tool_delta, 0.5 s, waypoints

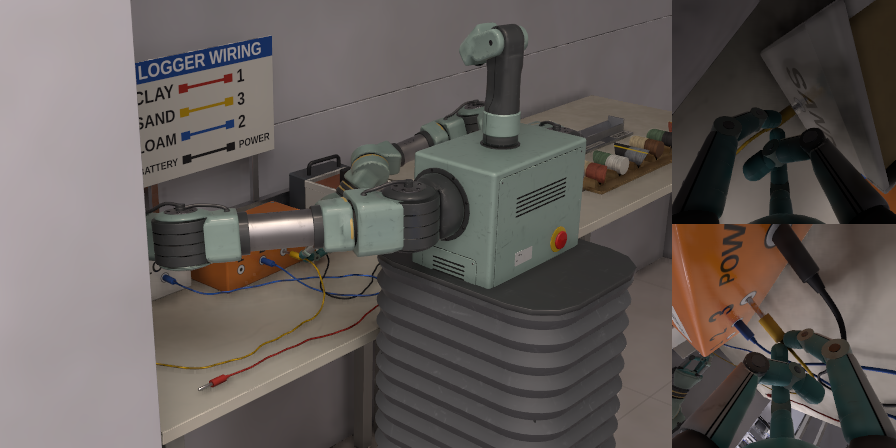R -67 918 2138, -59 78 -22, 74 41 -54, 13, tips 0 28 100, 10 2 145, -6 -2 142. L -494 909 1848, -20 91 36, -46 -41 79, 23, tips 0 -28 99, 8 -7 144, -12 -15 145. Base. Camera 1821, 0 37 93, 100 0 0

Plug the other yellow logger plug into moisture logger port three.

R501499501500500500487i493500497m507499496 L499494502500500501477t500500503i493506495m510513494 B501500499
